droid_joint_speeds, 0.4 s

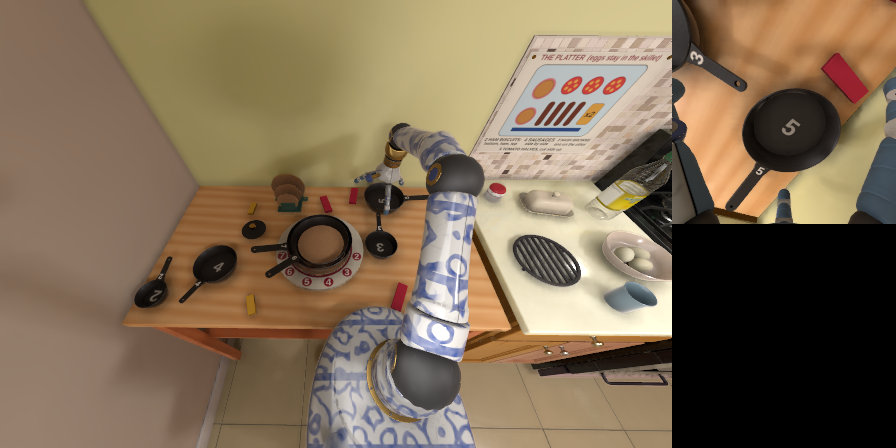R joints 17 52 24 64 -14 65 2, 659 -25 88, 3 9 -100, 100 4 3, 142, tips 0 -106 130, 93 54 131, -93 54 131. Torso joints 570. Base. Head 0 52. Camera 16 151 708, 62 0 -78, 0 -100 0

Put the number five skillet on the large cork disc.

[-0.11, 0.37, -0.01, -0.66, -0.25, 0.28, -0.66, 0.00, 0.000, 0.000, 0.000, 0.000, 0.000, 0.000, 0.000, 0.000, 0.000, 0.000, 0.000, 0.000, 0.000, 0.00, 0.00]
